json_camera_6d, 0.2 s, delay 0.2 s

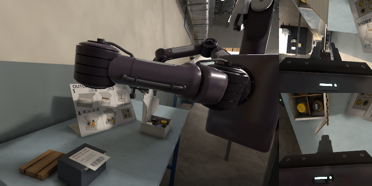R 111 8 1006, -7 98 18, -91 -14 38, 0. L 32 -11 842, 34 38 86, -90 -13 41, 26. Base. Camera 391, 8 -98 -18
{"right": {"position": [0.111, 0.008, 1.006], "rotation": [-0.401, 0.132, -0.906, -0.913, -0.136, 0.384], "gripper": 0.000}, "left": {"position": [0.032, -0.011, 0.842], "rotation": [-0.265, 0.918, -0.297, -0.902, -0.127, 0.413], "gripper": 0.026}, "base": [0.000, 0.000, 0.000]}

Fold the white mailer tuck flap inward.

{"right": {"position": [0.111, 0.008, 1.005], "rotation": [-0.401, 0.132, -0.906, -0.913, -0.138, 0.384], "gripper": 0.000}, "left": {"position": [0.033, -0.010, 0.844], "rotation": [-0.263, 0.918, -0.295, -0.903, -0.127, 0.411], "gripper": 0.000}, "base": [0.000, 0.000, 0.000]}
